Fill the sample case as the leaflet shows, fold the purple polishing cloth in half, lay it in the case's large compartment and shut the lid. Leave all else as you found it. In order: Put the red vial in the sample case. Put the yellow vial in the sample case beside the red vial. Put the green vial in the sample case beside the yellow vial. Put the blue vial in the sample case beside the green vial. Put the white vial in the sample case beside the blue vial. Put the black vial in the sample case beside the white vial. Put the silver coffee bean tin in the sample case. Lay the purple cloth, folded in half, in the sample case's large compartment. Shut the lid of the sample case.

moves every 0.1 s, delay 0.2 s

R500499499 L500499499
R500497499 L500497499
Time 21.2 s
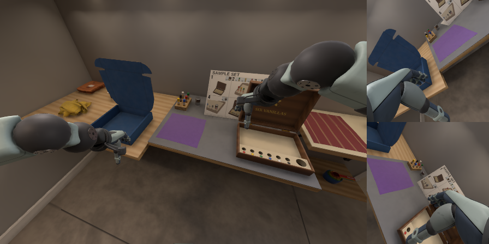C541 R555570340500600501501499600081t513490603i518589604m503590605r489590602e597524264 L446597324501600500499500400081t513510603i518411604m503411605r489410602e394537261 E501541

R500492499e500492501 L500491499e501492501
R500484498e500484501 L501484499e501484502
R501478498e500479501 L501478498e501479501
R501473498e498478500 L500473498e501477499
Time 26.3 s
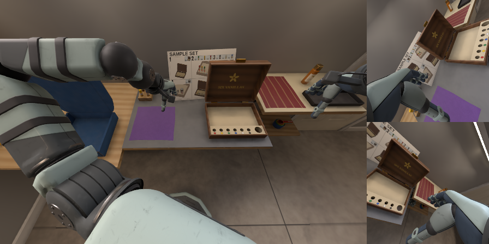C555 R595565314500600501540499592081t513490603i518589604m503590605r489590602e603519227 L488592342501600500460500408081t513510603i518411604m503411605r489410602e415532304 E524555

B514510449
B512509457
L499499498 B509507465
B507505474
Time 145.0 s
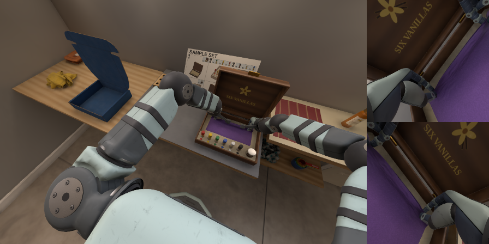C555 R596654347500600500534500594000t513534603i514546603m506538553r491536547e601564269 L552654368500600500453500412000t513468603i515455604m505463553r491464547e497558316 E524555

hold
R498499500
hold
hold
hold
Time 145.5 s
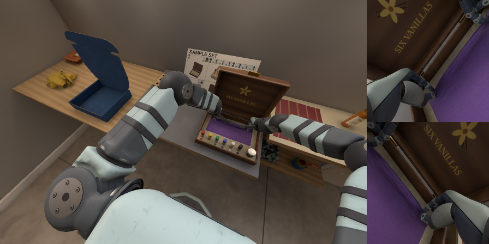C555 R596654348500600500534500594000t513534603i514546603m506538553r491536547e600564269 L551654368500600500453500412000t513468603i515455604m505463553r491464547e497558316 E524555

Rt501507498i501493498 Lt501490497i501508497
Rt500501500i500498500m500500502r500499503 Lt500497499i500502499m500500502r500501503
Rt500494501i499504501m500499505r500498506 Lt500504501i499495501m500501506r500501504
Rt499492501i498507501m500499505r500499505 Lt499506501i498492501m500501508r500503506
Rr500499505 Lt499507501i498492501r500501506
Rr500499504 Lt500504501i499496501m500500504
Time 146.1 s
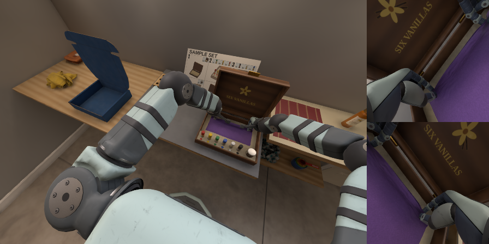C555 R596655348500600500534500594000t513531603i514548604m506537556r491535551e600564269 L551654368500600500453500412000t513469604i514453604m505463557r492465550e497558316 E524555

Rt500499501m500500502 Lt500502500
Rr500500501
R500497500 L499497501
R501493503m499500502 L501493504
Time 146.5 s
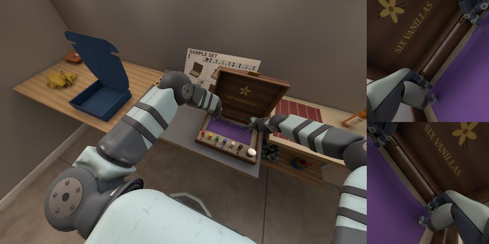C555 R596655348500600500534500594006t513526604i513553605m506537560r491534556e600564269 L551654368500600500453500412006t513474605i513447606m506464562r492466555e497558316 E524555

R502487505 L501487505
R501482504 L500482504
R499476497m500500501 L497476498
R497470487e509482487 L491470490
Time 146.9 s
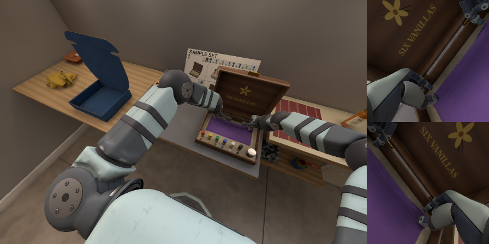C555 R596650349500600500534500594006t513526605i513553605m505537561r491534555e600561269 L552649370500600500453500412006t513474604i513447606m505464562r492466555e496555316 E524555

R496463482501500500500 L484464484
R494458482502500501500 L478462480
R490457490504500502500t500496500i500503500 L470465481t500503500i500497500
R487460501507500504500t500492500i500507500 L462471484t500506500i500494500
